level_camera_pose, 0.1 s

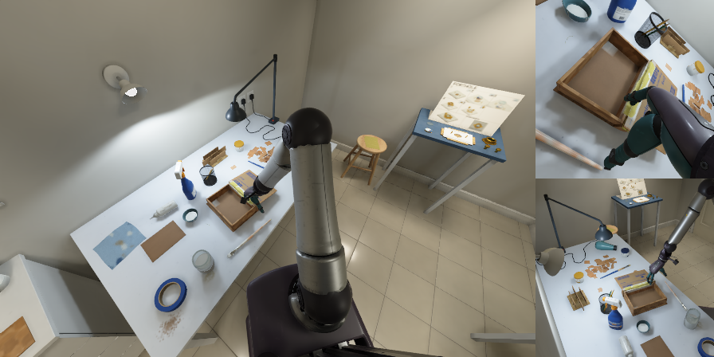R -67 757 479, 15 98 -14, -70 21 68, 96, tips 15 -13 123, 24 105 124, 6 107 126, -10 40 66, -22 39 59. Base. Camera 849, 0 76 65, 100 0 0
R483689370515598486430521568096t500500500i500500500m500500500r500500500l500500500 B500500500

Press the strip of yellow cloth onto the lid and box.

R485690368
